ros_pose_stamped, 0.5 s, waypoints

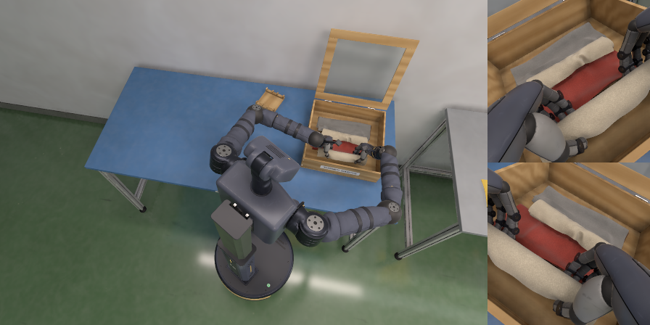R 628 -163 937, -31 18 -93, 78 62 -14, 30, tips 15 20 125, 21 68 126, 4 63 126, -12 60 121, -28 58 109. L 564 -38 937, -3 -36 -93, -95 -28 14, 32, tips 20 -18 125, 21 -67 126, 4 -64 126, -13 -60 122, -28 -59 109. Base. Camera -295 -273 2341, 33 34 -88, 67 -74 -4
right_pose: {position: {x: 0.6276, y: -0.1630, z: 0.9365}, orientation: {x: -0.438, y: -0.880, z: -0.013, w: 0.183}}
right_gripper: {position: 0.0304}
right_thumb: {thumb_x: 0.0155, thumb_y: 0.0202, thumb_z: 0.1250}
right_index: {index_x: 0.0210, index_y: 0.0680, index_z: 0.1262}
right_middle: {middle_x: 0.0037, middle_y: 0.0633, middle_z: 0.1256}
right_ring: {ring_x: -0.0125, ring_y: 0.0596, ring_z: 0.1214}
right_little: {little_x: -0.0276, little_y: 0.0584, little_z: 0.1091}
left_pose: {position: {x: 0.5637, y: -0.0376, z: 0.9373}, orientation: {x: 0.794, y: -0.581, z: 0.095, w: 0.155}}
left_gripper: {position: 0.0319}
left_thumb: {thumb_x: 0.0196, thumb_y: -0.0184, thumb_z: 0.1248}
left_index: {index_x: 0.0214, index_y: -0.0669, index_z: 0.1261}
left_middle: {middle_x: 0.0043, middle_y: -0.0639, middle_z: 0.1257}
left_ring: {ring_x: -0.0129, ring_y: -0.0600, ring_z: 0.1220}
left_little: {little_x: -0.0275, little_y: -0.0587, little_z: 0.1093}
base: {forward: 0.0000, left: 0.0000, turn_left: 0.000}

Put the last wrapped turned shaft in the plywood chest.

right_pose: {position: {x: 0.6279, y: -0.1631, z: 0.9085}, orientation: {x: -0.437, y: -0.880, z: -0.012, w: 0.182}}
right_gripper: {position: 0.0158}
right_thumb: {thumb_x: 0.0159, thumb_y: 0.0396, thumb_z: 0.1210}
right_index: {index_x: 0.0203, index_y: 0.0562, index_z: 0.1231}
right_middle: {middle_x: 0.0042, middle_y: 0.0581, middle_z: 0.1237}
right_ring: {ring_x: -0.0126, ring_y: 0.0578, ring_z: 0.1207}
right_little: {little_x: -0.0275, little_y: 0.0584, little_z: 0.1091}
left_pose: {position: {x: 0.5633, y: -0.0374, z: 0.9099}, orientation: {x: 0.793, y: -0.582, z: 0.095, w: 0.154}}
left_gripper: {position: 0.0168}
left_thumb: {thumb_x: 0.0168, thumb_y: -0.0419, thumb_z: 0.1195}
left_index: {index_x: 0.0209, index_y: -0.0538, index_z: 0.1223}
left_middle: {middle_x: 0.0046, middle_y: -0.0570, middle_z: 0.1230}
left_ring: {ring_x: -0.0120, ring_y: -0.0565, ring_z: 0.1204}
left_little: {little_x: -0.0275, little_y: -0.0586, little_z: 0.1093}
